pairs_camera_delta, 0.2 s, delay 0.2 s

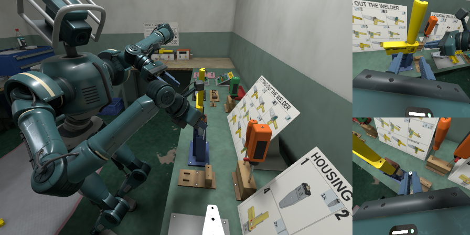R 86 24 595, 60 40 69, 56 40 -73, 8. L -12 -120 681, 78 62 -11, -47 45 -76, 44. Base. Camera 552, -3 -87 -50

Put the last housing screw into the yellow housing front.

R: position x=-16 y=-93 z=-18 rotation rx=-0.4 ry=-8.7 rz=-4.5 grip=-8 | L: position x=+0 y=+0 z=+0 | base forward=+0 left=+0 turn_left=+0.0
